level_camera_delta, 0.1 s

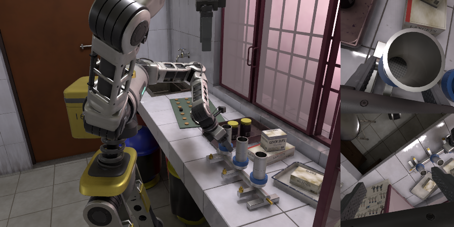R 82 110 689, 0 100 0, 6 0 100, 110. L 208 590 1011, 51 83 22, 41 -1 -91, 69. Base. Camera 1506, -1 40 92, 100 4 0

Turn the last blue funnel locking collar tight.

R500500500 L500500497501454500500 B500500500
